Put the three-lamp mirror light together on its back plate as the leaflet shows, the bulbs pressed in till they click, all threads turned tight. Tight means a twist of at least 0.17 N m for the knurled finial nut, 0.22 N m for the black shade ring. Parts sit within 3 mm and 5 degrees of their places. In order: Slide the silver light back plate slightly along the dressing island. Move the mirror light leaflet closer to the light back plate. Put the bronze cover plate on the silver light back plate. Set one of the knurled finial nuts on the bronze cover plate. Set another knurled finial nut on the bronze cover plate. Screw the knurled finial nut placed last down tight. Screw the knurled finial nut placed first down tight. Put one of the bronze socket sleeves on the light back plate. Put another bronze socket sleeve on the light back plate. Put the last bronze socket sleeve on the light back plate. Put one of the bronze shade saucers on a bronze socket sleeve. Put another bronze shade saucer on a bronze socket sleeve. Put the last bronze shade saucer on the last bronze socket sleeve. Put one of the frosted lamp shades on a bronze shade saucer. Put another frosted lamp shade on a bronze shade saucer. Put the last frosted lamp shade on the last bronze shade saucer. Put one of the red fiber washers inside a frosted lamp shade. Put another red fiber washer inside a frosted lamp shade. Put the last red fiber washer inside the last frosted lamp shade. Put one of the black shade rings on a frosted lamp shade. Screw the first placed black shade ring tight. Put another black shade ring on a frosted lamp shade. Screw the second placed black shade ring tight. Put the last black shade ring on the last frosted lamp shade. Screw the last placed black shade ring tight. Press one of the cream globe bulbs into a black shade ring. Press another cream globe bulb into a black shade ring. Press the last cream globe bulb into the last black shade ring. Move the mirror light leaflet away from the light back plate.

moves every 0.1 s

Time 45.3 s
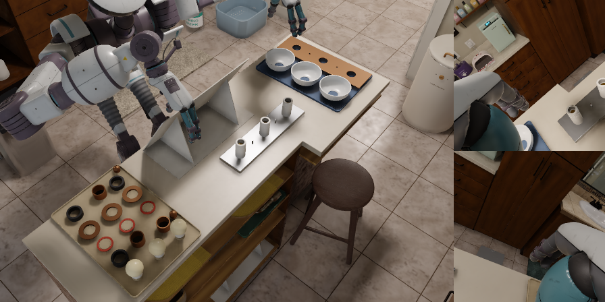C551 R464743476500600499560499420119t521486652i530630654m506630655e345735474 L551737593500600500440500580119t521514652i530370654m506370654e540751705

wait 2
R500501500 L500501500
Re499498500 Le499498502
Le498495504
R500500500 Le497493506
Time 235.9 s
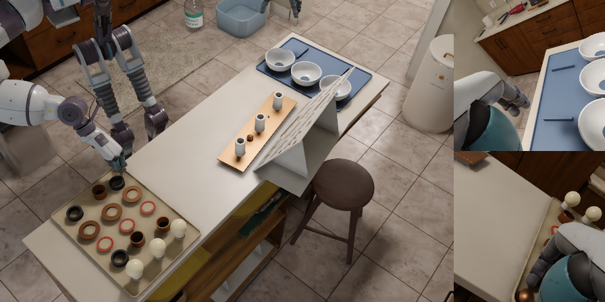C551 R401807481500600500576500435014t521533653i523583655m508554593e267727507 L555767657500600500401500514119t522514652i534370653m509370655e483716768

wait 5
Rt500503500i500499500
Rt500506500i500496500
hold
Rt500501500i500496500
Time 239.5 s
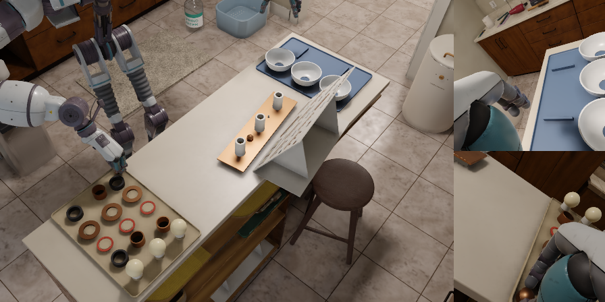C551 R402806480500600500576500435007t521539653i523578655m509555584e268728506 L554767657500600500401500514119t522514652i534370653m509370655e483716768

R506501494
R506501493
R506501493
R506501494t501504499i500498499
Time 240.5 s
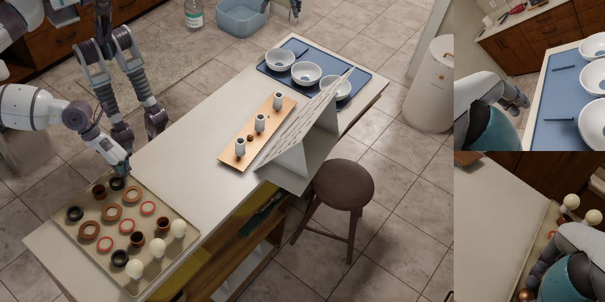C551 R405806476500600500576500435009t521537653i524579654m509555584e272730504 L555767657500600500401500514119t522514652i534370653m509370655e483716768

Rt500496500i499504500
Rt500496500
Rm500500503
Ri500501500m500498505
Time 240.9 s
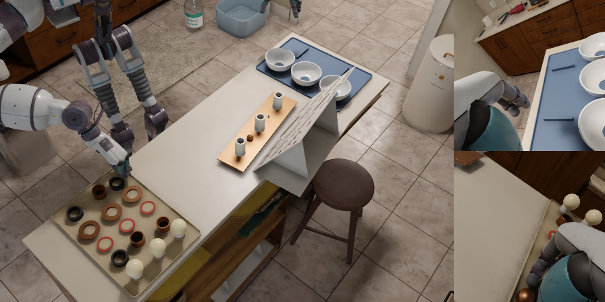C551 R405806476500600500576500435015t521533653i523583654m509555584e271730504 L555767657500600500401500514119t522514652i534370653m509370655e483716768

Rm500498505
Rm500499504
Rm500500503
hold
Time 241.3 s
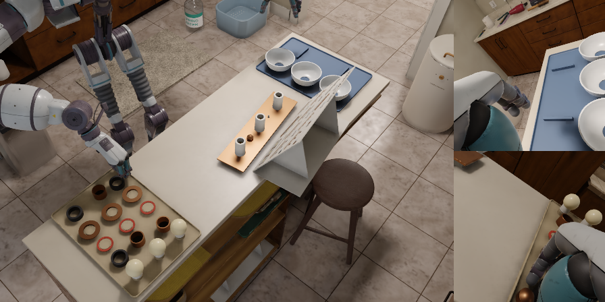C551 R405806476500600500576500435015t521532653i523584655m509553590e271730504 L555767657500600500401500514119t522514652i534370653m509370655e483716768

Rm500501502
Rm500501502
Rm500501502
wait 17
R500504500
R500508500
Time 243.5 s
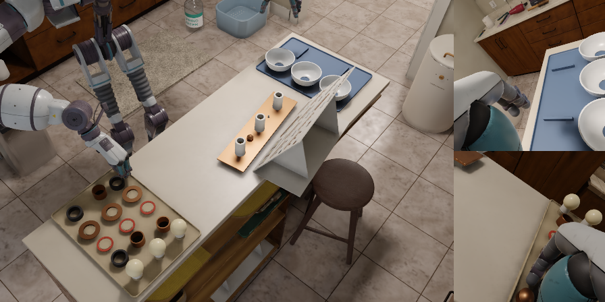C551 R405806476500600500576500435016t521532653i523584655m509554593e272730504 L555767657500600500401500514119t522514652i534370653m509370655e483716768

hold
hold
R500502500t501500500
Ri500501501
hold
Ri499502501
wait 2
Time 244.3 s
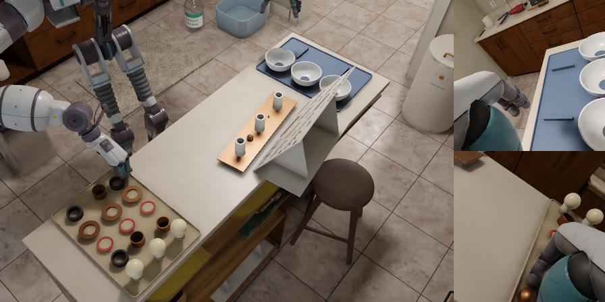C551 R406808476501600500576499435015t521532653i523583655m509554593e272730504 L554767657500600500401500514119t522514652i534370653m509370655e483716768

hold
R500501500t500502500i500499500
Rt500505500i501495500
Rt500505500i501494500
R499501500t500502500i501494500
Rt500502499i501496499
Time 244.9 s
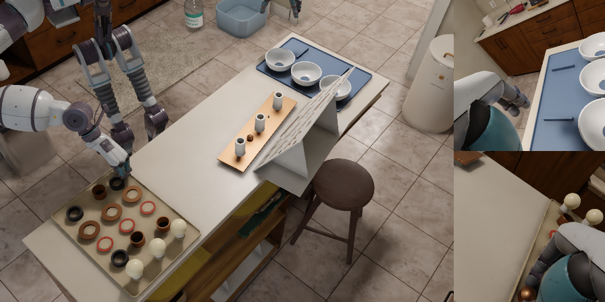C551 R406808476501600500576499435010t522536653i523580656m509554593e272730504 L555767657500600500401500514119t522514652i534370653m509370655e483716768

Rt500505499i501493498m500500498
Rt500509498i501490497m500499496
Rt500510498i501490497
Rt501509498m500500496
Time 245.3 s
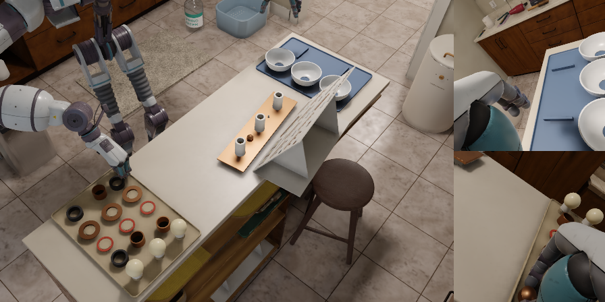C551 R405808476501600500576500435007t521538653i523578655m509553590e272730504 L555767657500600500401500514119t522514652i534370653m509370655e483716768

Rm500500496
Rm500500496
Rm500500496
hold
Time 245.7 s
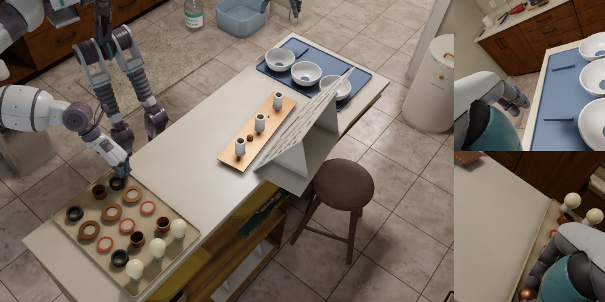C551 R405808476500600500576500435007t521538653i523578655m509554585e272730504 L555767657500600500401500514119t522514652i534370653m509370655e483716768

Rm500500496
hold
Rm500501497
hold
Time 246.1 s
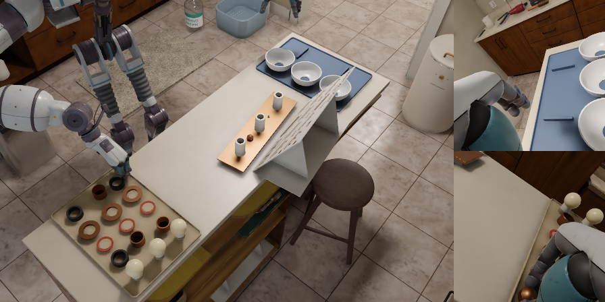C551 R405808476500600500576500435008t521538653i523578655m509555580e272730504 L555767657500600500401500514119t522514652i534370653m509370655e483716768

hold
Rm500501499
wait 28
R502489502
R506477505
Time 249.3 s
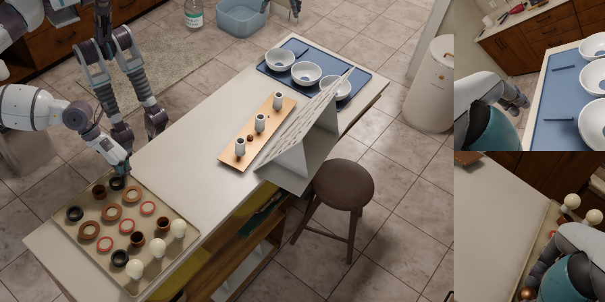C551 R406805477500600500576500435008t521538653i523578655m509556579e272730504 L555767657500600500401500514119t522514652i534370653m509370655e483716768

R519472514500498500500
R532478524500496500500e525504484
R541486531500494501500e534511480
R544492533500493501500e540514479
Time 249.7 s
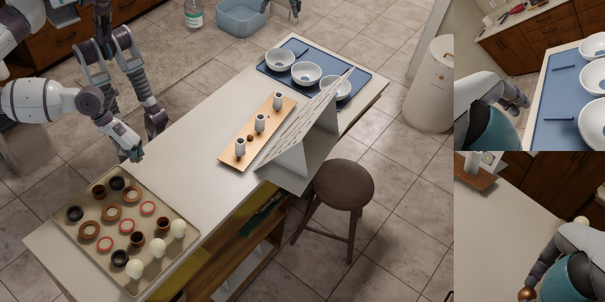C551 R419797487500600500580500440008t521538653i523578655m509556579e280732498 L555767657500600500401500514119t522514652i534370653m509370655e483716768

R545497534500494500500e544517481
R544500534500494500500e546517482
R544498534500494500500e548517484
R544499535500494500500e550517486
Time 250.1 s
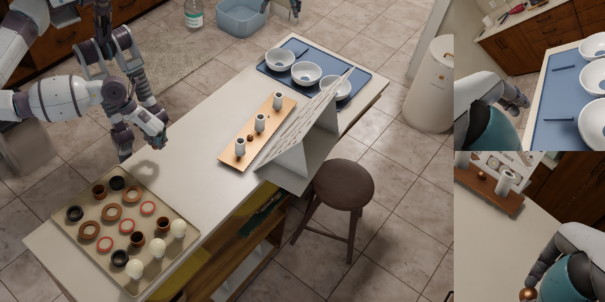C551 R435797499500600500584500446008t521538653i523577654m509556579e299739491 L554767657500600500401500514119t522514652i534370653m509370655e483716768

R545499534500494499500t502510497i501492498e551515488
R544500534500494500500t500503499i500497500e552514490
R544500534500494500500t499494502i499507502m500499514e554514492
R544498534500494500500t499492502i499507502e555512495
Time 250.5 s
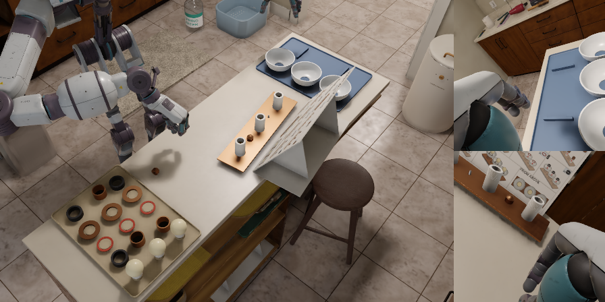C551 R454796513500600500589500454000t522546651i525570653m509555582e320745486 L555767657500600500401500514119t522514652i534370653m509370655e483716768

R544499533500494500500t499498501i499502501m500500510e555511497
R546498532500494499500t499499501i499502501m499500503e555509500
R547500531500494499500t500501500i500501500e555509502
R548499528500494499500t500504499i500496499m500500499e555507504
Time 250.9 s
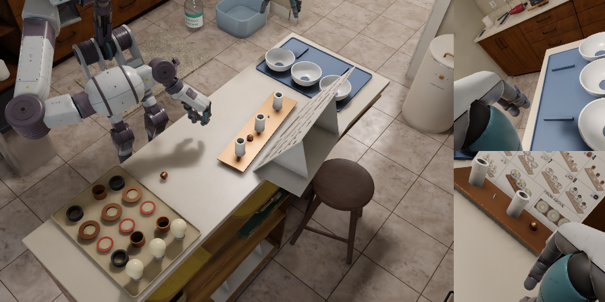C551 R475796527500600500593500462002t521542653i524575655m508554593e344748485 L555767657500600500401500514119t522514652i534370653m509370655e483716768

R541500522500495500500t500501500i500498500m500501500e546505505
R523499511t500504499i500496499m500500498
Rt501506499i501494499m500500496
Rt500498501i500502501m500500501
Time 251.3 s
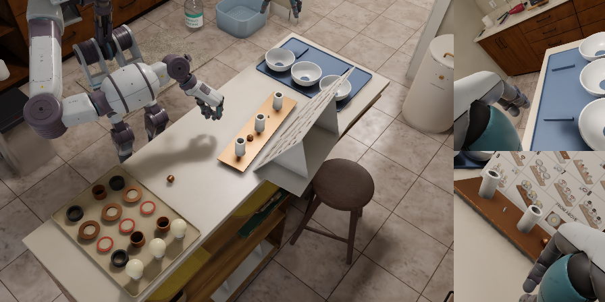C551 R484796532499600500594501465000t522547652i525569654m508554590e356749487 L555767657500600500401500514119t522514652i534370653m509370655e483716768

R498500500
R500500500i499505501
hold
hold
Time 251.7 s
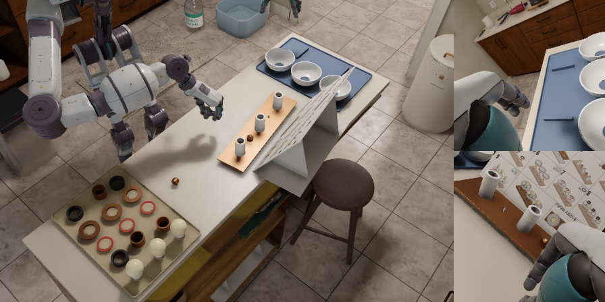C551 R484796532500600500594500465002t522542653i524574655m508555593e356750487 L555767657500600500401500514119t522514652i534370653m509370655e483716768

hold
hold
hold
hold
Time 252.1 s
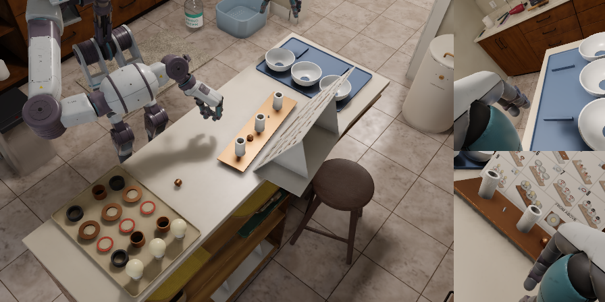C551 R484796531500600500594500465002t522542653i524574655m508555593e356750487 L554767657500600500401500514119t522514652i534370653m509370655e483716768

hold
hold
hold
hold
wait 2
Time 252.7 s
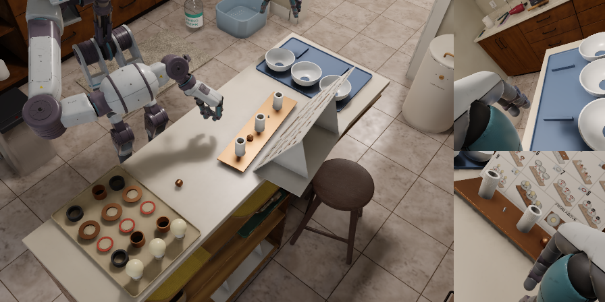C551 R484796532500600500594500465002t522542653i524574655m508555593e356750487 L555767657500600500401500514119t522514652i534370653m509370655e483716768

hold
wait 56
R497501490496501502500
R493501479492502504500t500496500i500504500
R490502468488503506500t500492500i499507500
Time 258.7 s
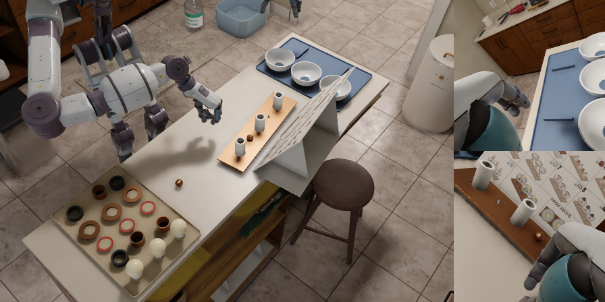C551 R482796527497600495593501464003t522541653i524575655m508555593e356748486 L555767657500600500401500514119t522514652i534370653m509370655e483716768

R487502462485504507500t500490500i499510500
R486503458483505508500e501483495
R486503457483505508500t500496500e501483495
R487503457483504508500e502485496
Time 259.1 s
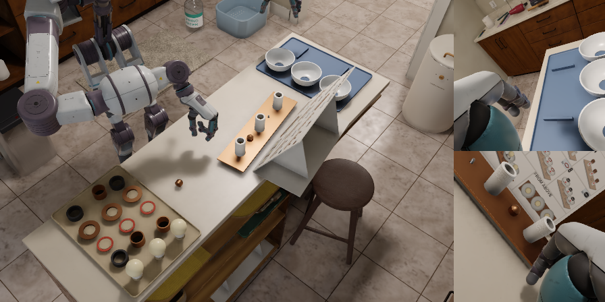C551 R475797508484595472590502457018t521532653i523585655m508555593e355742484 L555767657500600500401500514119t522514652i534370653m509370655e483716768

R486503457483504509500e502488497
R486503456482504509500e502489498
R486504456482504508500e502490498
R486504457483505508500e503492499
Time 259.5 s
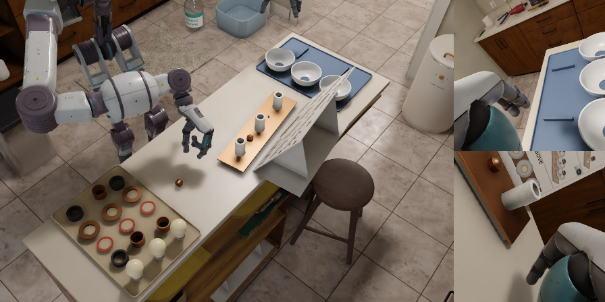C551 R470798491473584454588502452018t521531653i523585655m508555593e355738483 L555767657500600500401500514119t522514652i534370653m509370655e483716768

R487505459484504508500e503494499
R490503467486503506500e503494499
R492503476490502505500
R496501487494501503500
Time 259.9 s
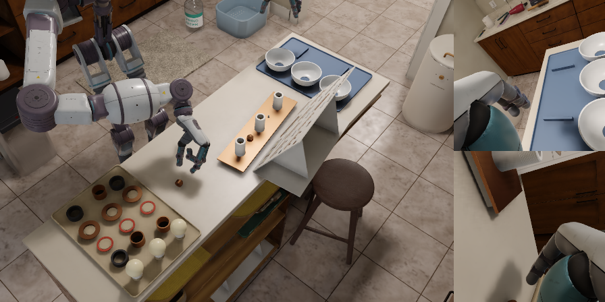C551 R464798476463571440585501447018t521531653i523585655m508555593e356736483 L555767657500600500401500514119t522514652i534370653m509370655e483716768

hold
hold
hold
R500500500
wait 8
R496507497500499499500
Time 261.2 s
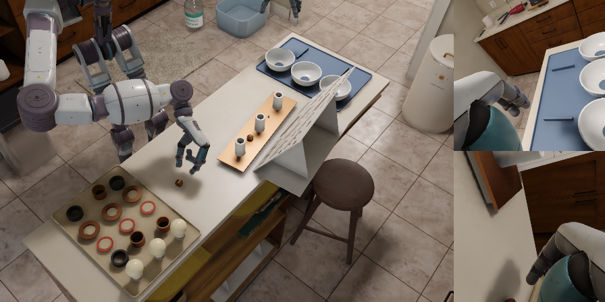C551 R464799476462570439585500448018t521531653i523585655m508555593e356736483 L555767657500600500401500514119t522514652i534370653m509370655e483716768

R493514494500497499500
R491517492501497500500
R493513491501498500500
R494511491
